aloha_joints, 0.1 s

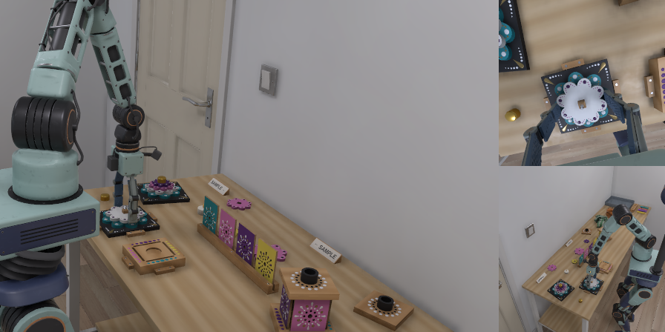R joints -50 39 -20 126 40 20 6, 349 203 40, 0 1 -100, -17 -99 -1, 97. Torso joints 406. Base. Camera -448 -1085 723, 66 67 -33, 73 -67 10
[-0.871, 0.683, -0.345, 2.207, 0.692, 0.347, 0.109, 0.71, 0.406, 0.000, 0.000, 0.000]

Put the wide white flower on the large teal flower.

[-0.860, 0.693, -0.331, 2.204, 0.701, 0.337, 0.101, 0.60, 0.406, 0.000, 0.000, 0.000]
